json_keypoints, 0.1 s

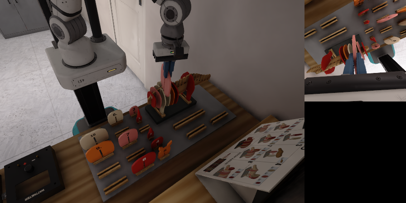R 472 225 1092, 0 -1 -100, -35 -94 1, 5. Base. Camera 853 -107 1495, -55 38 -74, 55 84 3
{"arm": {"points": [471.4, 226.2, 1212.1, 476.1, 236.8, 1092.0, 467.2, 213.3, 1092.2]}, "base": [0.0, 0.0, 0.000]}

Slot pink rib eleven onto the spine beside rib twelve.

{"arm": {"points": [451.2, 274.9, 1215.9, 452.9, 284.3, 1095.9, 448.7, 264.6, 1096.0]}, "base": [-0.1, 0.0, 0.000]}
